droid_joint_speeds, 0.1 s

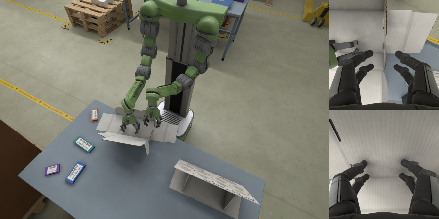R joints -12 11 36 49 33 -102 -64, 606 -79 821, 20 7 -98, -30 95 0, 75, tips 18 -45 147, 18 46 146, -18 46 147, -18 -45 147. L joints -18 -2 56 61 44 -136 -6, 541 73 932, 17 6 -98, -29 96 1, 49, tips 18 33 147, 18 -33 146, -18 -33 146, -18 33 147. Torso joints 734. Base. Camera 1080 416 1959, -54 -25 -80, -46 89 2

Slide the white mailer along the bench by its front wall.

[0.00, -0.01, 0.03, 0.01, 0.01, -0.03, 0.02, 0.39, 0.000, 0.000, 0.000, 0.000, 0.000, 0.000, 0.000, 0.000, 0.000, 0.000, 0.000, 0.000, 0.00, 0.00, 0.00, 0.00, 0.00, 0.00, 0.00, 0.61, 0.000, 0.000, 0.000, 0.000, 0.000, 0.000, 0.000, 0.000, 0.000, 0.000, 0.000, 0.000, 0.000, 0.000, 0.000, 0.00]
